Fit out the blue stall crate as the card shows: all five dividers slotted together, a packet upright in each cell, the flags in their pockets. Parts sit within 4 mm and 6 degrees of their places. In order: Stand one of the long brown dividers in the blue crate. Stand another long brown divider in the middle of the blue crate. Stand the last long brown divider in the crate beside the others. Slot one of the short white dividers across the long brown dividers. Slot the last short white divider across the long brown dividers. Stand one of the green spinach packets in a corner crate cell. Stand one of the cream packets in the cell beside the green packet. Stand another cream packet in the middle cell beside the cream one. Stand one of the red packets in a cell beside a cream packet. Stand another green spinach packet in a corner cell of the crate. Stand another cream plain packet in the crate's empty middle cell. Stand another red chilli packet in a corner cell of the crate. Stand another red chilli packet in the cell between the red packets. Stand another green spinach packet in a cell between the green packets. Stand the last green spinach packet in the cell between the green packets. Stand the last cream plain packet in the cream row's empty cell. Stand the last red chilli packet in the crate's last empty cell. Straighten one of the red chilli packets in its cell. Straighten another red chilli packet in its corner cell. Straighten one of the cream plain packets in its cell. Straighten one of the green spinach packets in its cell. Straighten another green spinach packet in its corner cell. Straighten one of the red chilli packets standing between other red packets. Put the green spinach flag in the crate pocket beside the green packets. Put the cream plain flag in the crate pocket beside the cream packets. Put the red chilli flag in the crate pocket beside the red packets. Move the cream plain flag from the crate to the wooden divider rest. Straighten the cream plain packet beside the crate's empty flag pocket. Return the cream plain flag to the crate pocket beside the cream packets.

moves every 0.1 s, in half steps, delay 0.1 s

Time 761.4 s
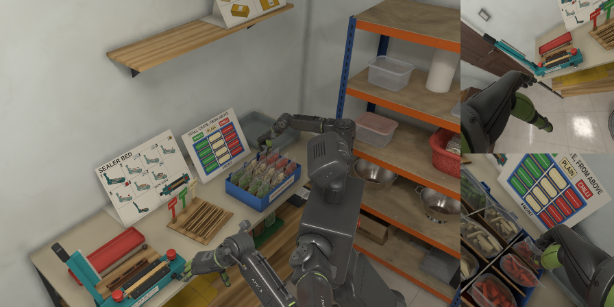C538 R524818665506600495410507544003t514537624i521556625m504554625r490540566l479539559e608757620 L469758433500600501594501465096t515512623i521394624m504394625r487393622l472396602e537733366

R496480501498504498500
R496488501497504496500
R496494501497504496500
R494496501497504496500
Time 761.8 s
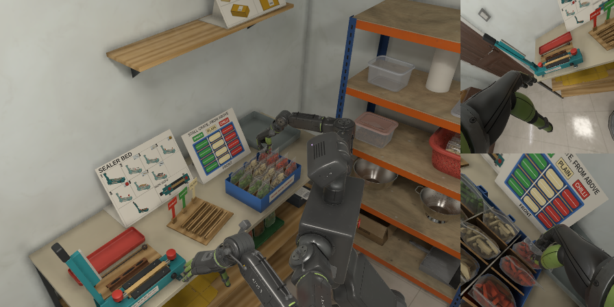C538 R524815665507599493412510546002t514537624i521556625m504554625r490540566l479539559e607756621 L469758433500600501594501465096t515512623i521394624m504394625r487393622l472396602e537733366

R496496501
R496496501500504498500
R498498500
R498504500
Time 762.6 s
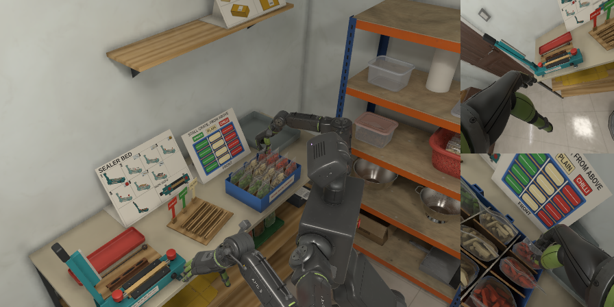C538 R523817666509599491414512549002t514538624i521555625m504554625r490540566l479539559e604756621 L469758433500600501594501465096t515512623i521394624m504394625r487393622l472396602e537733366

hold
Rt501496500i502503500m502504500
Rt501487500i503514501m503515501
Rt501486499i504515500m504517500
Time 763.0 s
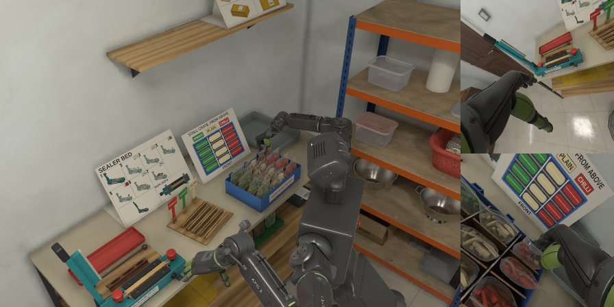C538 R523818666509599491414512549003t515537624i522556625m504555625r490540566l479539559e604756621 L469758433500600501594501465096t515512623i521394624m504394625r487393622l472396602e537733366

Rt500492500i501509500m501509500
Rt500499500i500501500m500501500
Ri499498500m499497500
hold
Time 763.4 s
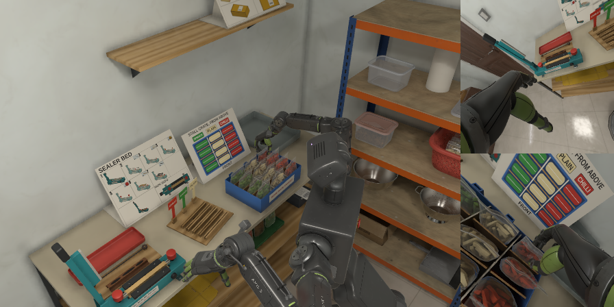C538 R523818666509599491414512549029t515525624i524569625m507569625r490540566l479539559e604756621 L469758433500600501594501465096t515512623i521394624m504394625r487393622l472396602e537733366

hold
R500496500
R500480500
R500460498
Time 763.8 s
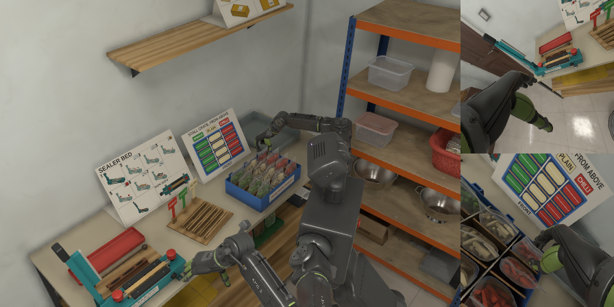C538 R523817666509599491414512549025t516527624i524567625m506567625r490540566l479539559e604756621 L469758433500600501594501465096t515512623i521394624m504394625r487393622l472396602e537733366

R500448498
R500446498
R500448498
R500450498
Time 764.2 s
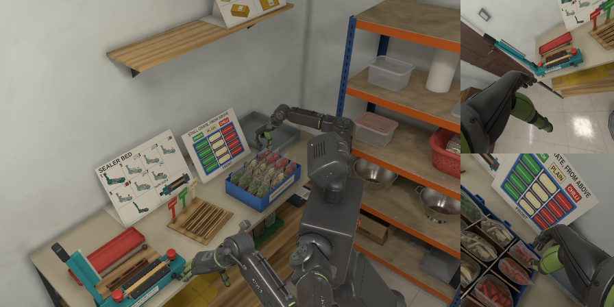C538 R523806666509599491414512549025t516527624i524567625m506567625r490540566l479539559e605755621 L469758433500600501594501465096t515512623i521394624m504394625r487393622l472396602e537733366

R500466500
hold
hold
R498498498
hold
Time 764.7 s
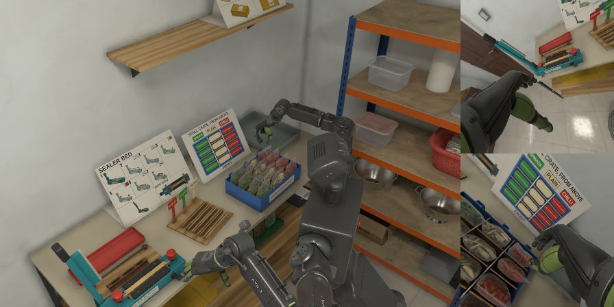C538 R523801666509599491414512549025t516527624i524567625m506567625r490540566l479539559e605755621 L469758433500600501594501465096t515512623i521394624m504394625r487393622l472396602e537733366

hold
R508498470500500502500
R516500441503498504500
R523500424505496505500
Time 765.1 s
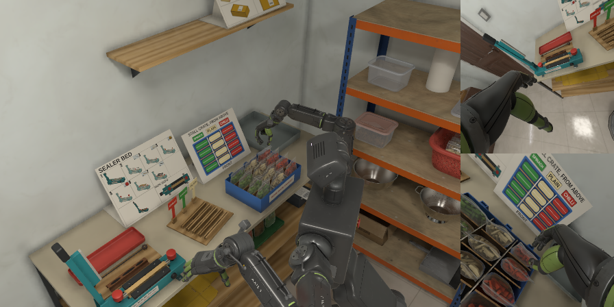C538 R524801662508599492413511549025t515527624i524567625m506567625r490540566l479539559e607755621 L469758433500600501594501465096t515512623i521394624m504394625r487393622l472396602e537733366

R525498415506496507500
R527500413506498507500
R525502413506496507500
R523500414506496507500e553518469
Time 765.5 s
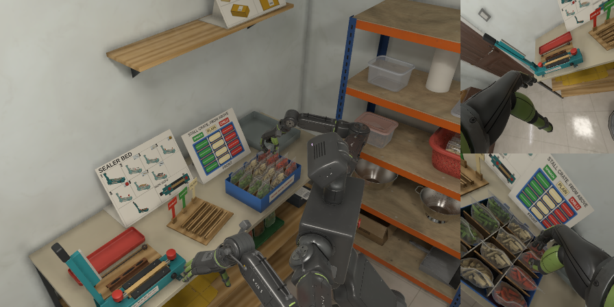C538 R529801643503600497412504547025t515527624i524567625m506567625r490540566l479539559e620758615 L469758433499600501594501465096t515512623i521394624m504394625r487393622l472396602e537733366

R523500414504496507500e548520467
R523502415503496505500
R524504419503496505500
R517516437503498504500
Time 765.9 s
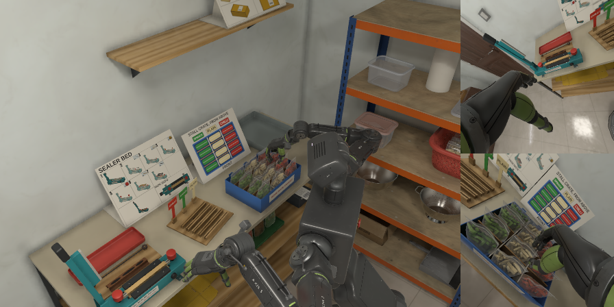C538 R535802625498600502410498544025t515527624i524567625m506567625r490540566l479539559e631762608 L469758433500600501594501465096t515512623i521394624m504394625r487393622l472396602e537733366

R510532459502498502500
R504548479
R499556494e505504497
R498556500e502506500
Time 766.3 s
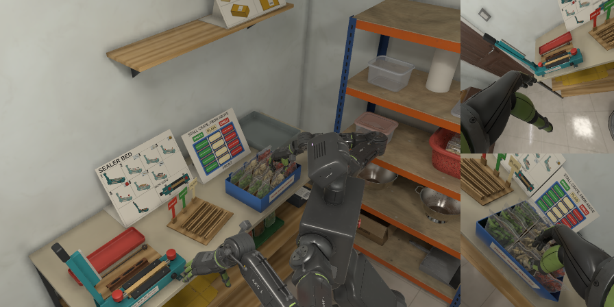C538 R537810617497600503410496543025t515527624i524567625m506567625r490540566l479539559e636762603 L469758433499600501594501465096t515512623i521394624m504394625r487393622l472396602e537733366

R498548502
R500528500
hold
R498500500
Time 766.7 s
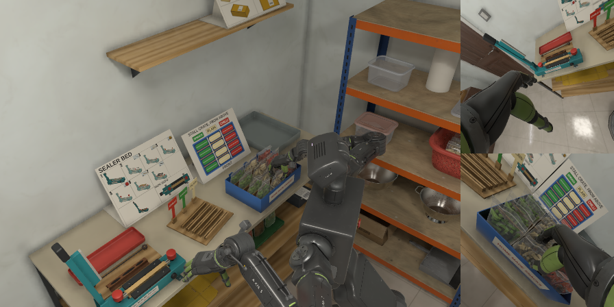C538 R537818617497600503410496543025t515527624i524567625m506567625r490540566l479539559e636763603 L469758433499600501594501465096t515512623i521394624m504394625r487393622l472396602e537733366

hold
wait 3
R496500503
hold
hold
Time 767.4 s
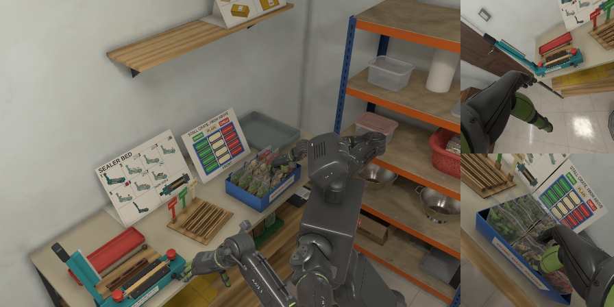C538 R537818617497600503410496543025t515527624i524567625m506567625r490540566l479539559e636763604 L469758433499600501594501465096t515512623i521394624m504394625r487393622l472396602e537733366

hold
Rt500515499i498493500m497491500
hold
Ri498493500m499490499
Rt500504500i499492500m500492499
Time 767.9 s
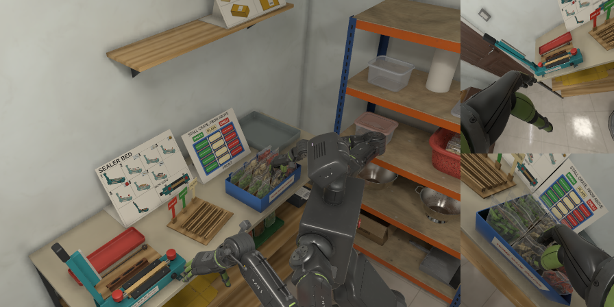C538 R537818617497600503410496543006t515539624i522561625m504559625r490540566l479539559e636763604 L469758433499600501594501465096t515512623i521394624m504394625r487393622l472396602e537733366

Rt500502500i499491499
Rm500496499
hold
hold
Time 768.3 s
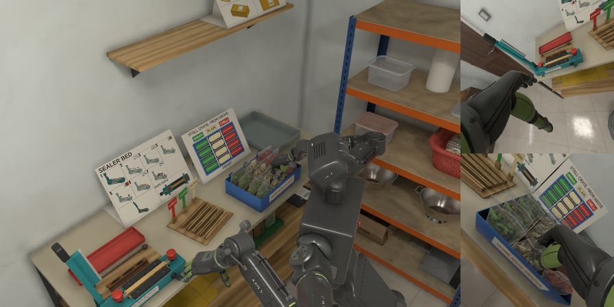C538 R537818617497600503410496543002t515538625i521555625m504554625r490540566l479539559e636763604 L469758433499600501594501465096t515512623i521394624m504394625r487393622l472396602e537733366

hold
R498492500498502498500
R498484502495502497500
R497484505495502495500
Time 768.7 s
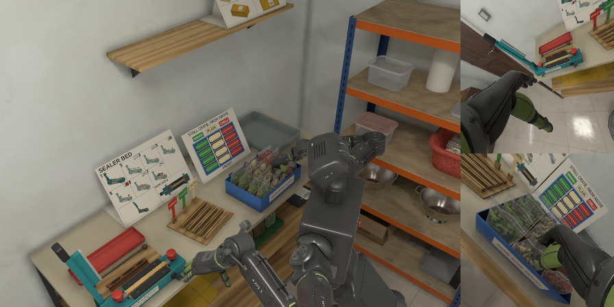C538 R537817617497600502410497544002t515538625i521554625m504554625r490540566l479539559e636763604 L469758433499600501594501465096t515512623i521394624m504394625r487393622l472396602e537733366

R496490503497502495500
R496494503497500495500
R498498500495500495500
R498498502
